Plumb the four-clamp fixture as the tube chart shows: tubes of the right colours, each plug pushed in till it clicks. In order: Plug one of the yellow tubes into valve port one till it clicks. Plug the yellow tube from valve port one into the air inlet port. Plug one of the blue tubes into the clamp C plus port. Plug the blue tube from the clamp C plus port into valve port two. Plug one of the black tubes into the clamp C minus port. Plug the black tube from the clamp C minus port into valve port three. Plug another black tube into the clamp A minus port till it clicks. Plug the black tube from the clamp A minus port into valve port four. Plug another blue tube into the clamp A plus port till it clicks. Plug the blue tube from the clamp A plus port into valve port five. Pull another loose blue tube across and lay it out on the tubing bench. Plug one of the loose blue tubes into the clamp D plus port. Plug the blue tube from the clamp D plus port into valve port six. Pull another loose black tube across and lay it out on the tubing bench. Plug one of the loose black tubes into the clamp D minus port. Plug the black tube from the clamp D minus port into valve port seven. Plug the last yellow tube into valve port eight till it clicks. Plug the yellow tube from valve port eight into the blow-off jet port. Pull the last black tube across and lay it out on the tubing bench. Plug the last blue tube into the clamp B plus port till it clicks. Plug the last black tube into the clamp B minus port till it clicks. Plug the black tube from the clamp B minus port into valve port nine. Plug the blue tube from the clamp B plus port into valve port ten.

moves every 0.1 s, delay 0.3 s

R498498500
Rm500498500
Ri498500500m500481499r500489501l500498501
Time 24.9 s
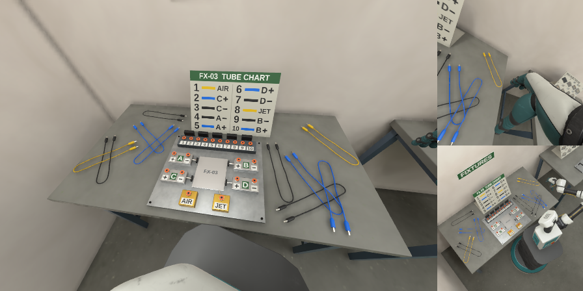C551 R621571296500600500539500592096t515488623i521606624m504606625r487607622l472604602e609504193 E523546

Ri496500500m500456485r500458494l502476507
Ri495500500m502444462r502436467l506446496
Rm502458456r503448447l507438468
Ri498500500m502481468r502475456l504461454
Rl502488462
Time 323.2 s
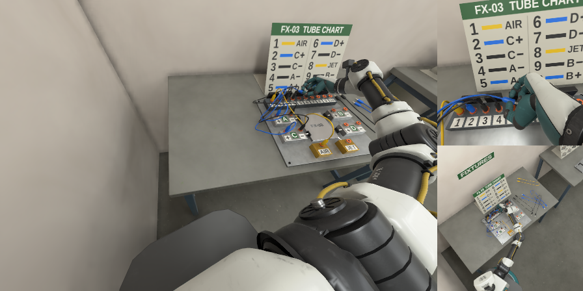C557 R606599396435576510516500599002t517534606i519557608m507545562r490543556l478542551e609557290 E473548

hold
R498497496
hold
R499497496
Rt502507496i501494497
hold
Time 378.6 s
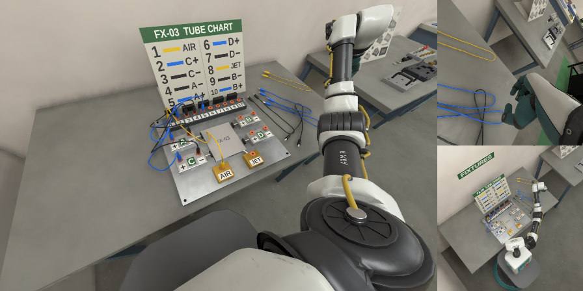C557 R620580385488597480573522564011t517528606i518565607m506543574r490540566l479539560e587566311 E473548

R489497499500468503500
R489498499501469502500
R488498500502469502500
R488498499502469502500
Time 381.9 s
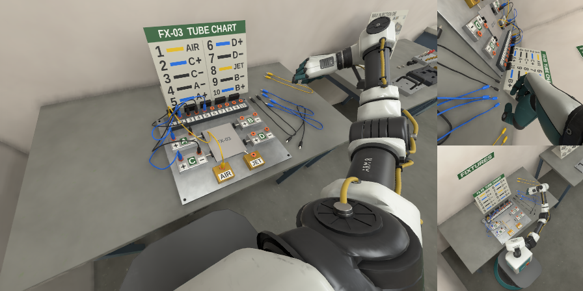C557 R591582390484586549402493480010t518529606i518565607m506543574r490540566l479539560e602560301 E473548

B489467543
B491472537
B493480527
B496489515
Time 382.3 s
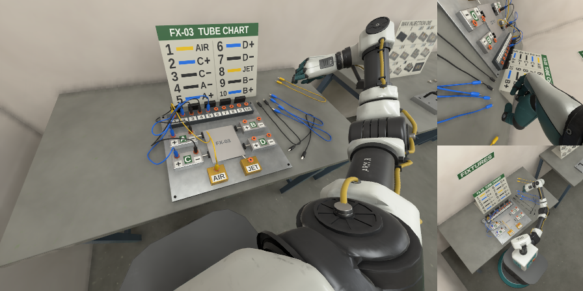C557 R590583390483586549402492480010t518529606i518565607m506543574r490540566l479539560e600560300 E473548

hold
hold
hold
hold
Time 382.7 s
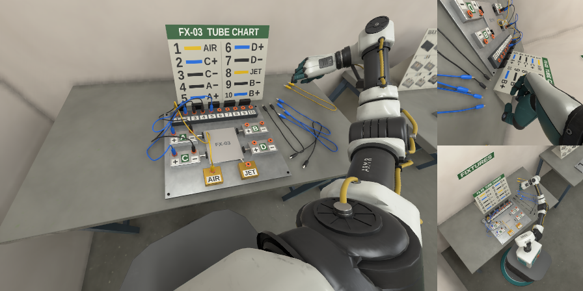C557 R590583390483586549402493480010t518529606i518565607m506543574r490540566l479539560e600560300 E473548

hold
hold
hold
hold
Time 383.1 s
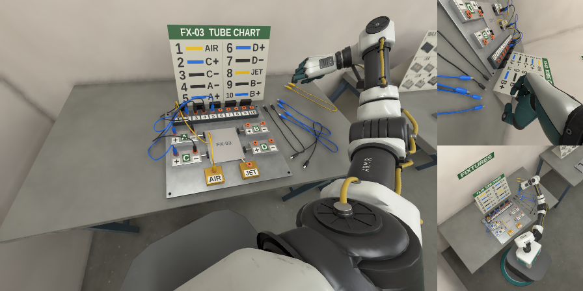C557 R591582390483586549402493480010t518529606i518565607m506543574r490540566l479539560e601560300 E473548

R498502497503496500500
R496507498507492501500
R494514498511488502500
R493520498514485503500
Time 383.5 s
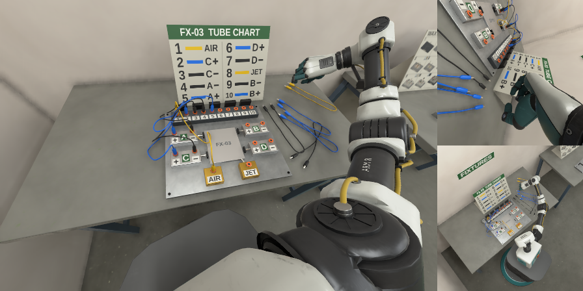C557 R590582390483586549402493480010t518529606i518565607m506543574r490540566l479539560e601560300 E473548

R493526497517484503500
R492529498518485504500
R494529498517488503500
R495526499513491503500
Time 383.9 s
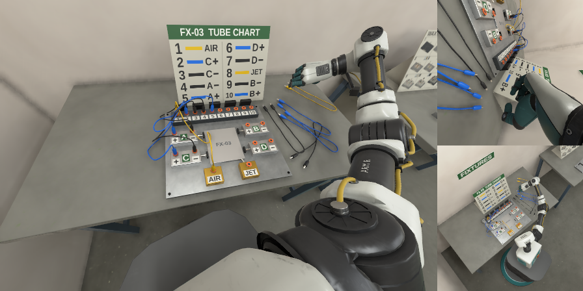C557 R588589390471576558408495461010t518529606i518565607m506543574r490540566l479539560e601562299 E473548

R496522498
R496518499501500501500
R498511498
R499504498
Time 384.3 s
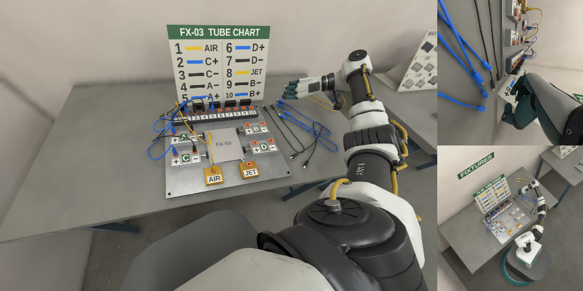C557 R585601391458561567415500447010t518529606i518565607m506543574r490540566l479539560e600567299 E473548

hold
R499498498
R499498497
hold
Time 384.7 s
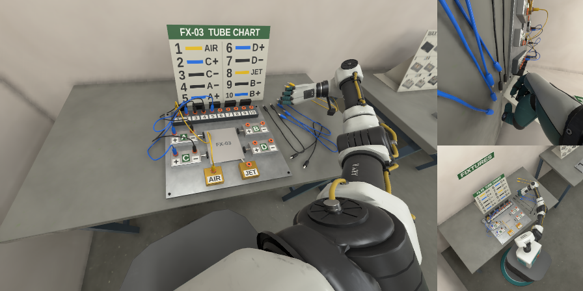C557 R585606391458561567415500447010t518529606i518565607m506543574r490540566l479539560e599568299 E473548

hold
hold
R499504498
R499511498
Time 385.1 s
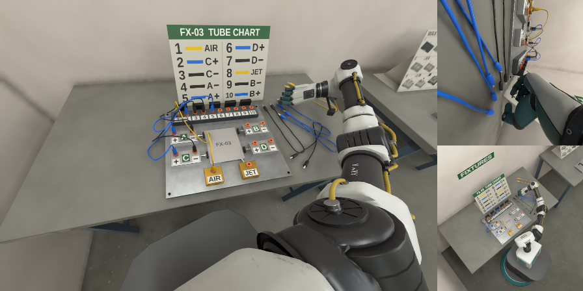C557 R585606391458561567415500447010t518529606i518565607m506543574r490540566l479539560e599568299 E473548

R500516499500499500500
R500515499
R499512498
R499510497500500499500
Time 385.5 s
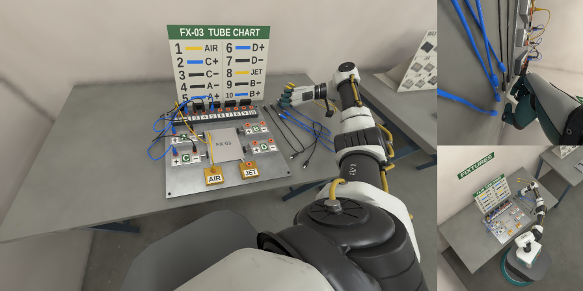C557 R585609391458561567415500447010t518529606i518565607m506543574r490540566l479539560e598569299 E473548

R499507497
R499505497t500505500i501495500
R499503497
R499501497
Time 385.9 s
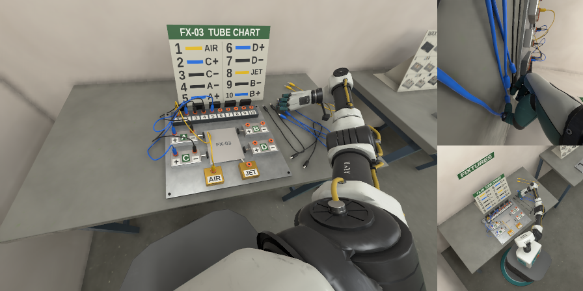C557 R585615392458561567415500447010t518529606i518565607m506543574r490540566l479539560e595571302 E473548

Ri500495500
hold
Rt500502500i500495500
Rt501500499i501498499
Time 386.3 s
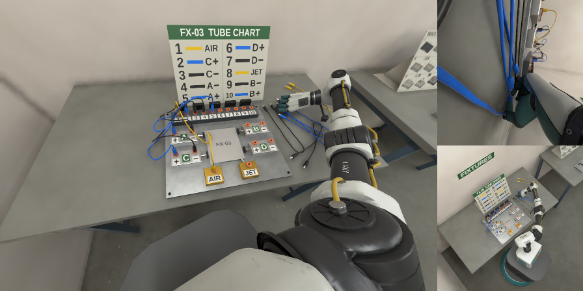C557 R585616392458561567416500446004t517533606i518561608m506543574r490540566l479539560e594572303 E473548

R499498498t501507496i501492496m500500498r500500498l500500498
R499494498t502513493i503487493m500500497r500500497l501500497
R500489498t502515492i503485491m500500497
R499485497t501511495i501489494m500500497r500500497l501501497
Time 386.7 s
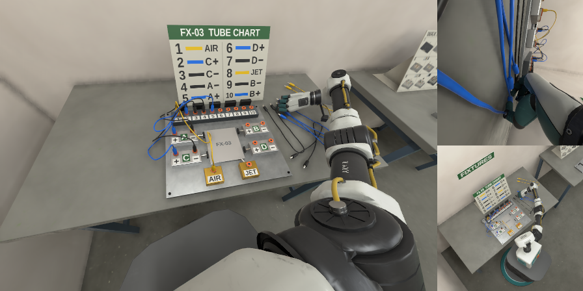C557 R585616392458561567416500446002t517534606i518559608m506543574r490540566l479539560e594572303 E473548

R498482497t501509496i498491495m500500497r500500497
R499482497t501506497i500493496m500500497l501500498
R499487497m500500497r500500497l500500498
Rm500500497l500500498
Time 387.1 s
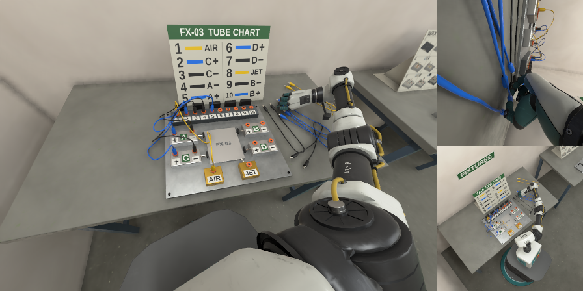C557 R585612392458562567415500447001t517535606i519558608m506543569r490540562l479540556e596571301 E473548

Rm500500497r500501497l500500498
Rm500500497l500501498
hold
R498491497501499500500m500501498r499501498
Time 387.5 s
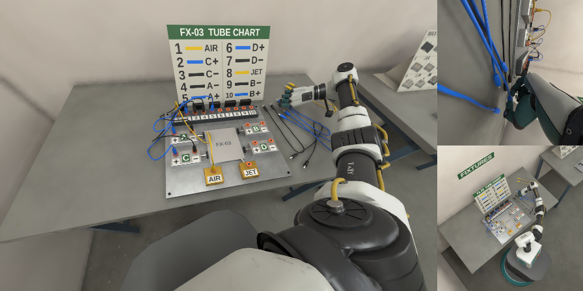C557 R585609392458562567415500447001t517534606i519558608m506543566r490540559l479540553e597570301 E473548

R498480495502497500500
R496465493504493500500m500501499l500501499
R494451489506490501500
R491443485507487501500r500502499
